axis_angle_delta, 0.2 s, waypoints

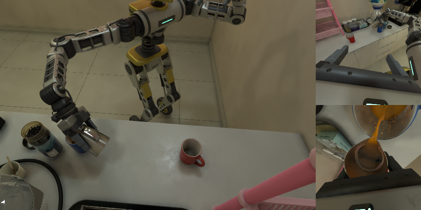R 398 -633 128, 68 10 -73, -58 68 -45, 79. L 312 68 396, 23 -87 -43, -96 -14 -22, 110. Camera 777 -654 749, -44 41 -80, 65 76 2

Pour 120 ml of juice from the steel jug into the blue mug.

right position: 0.0 0.1 0.0; rotation: -0.43 0.90 0.00 8.0; gripper: 6.9
left position: 0.0 0.0 0.0
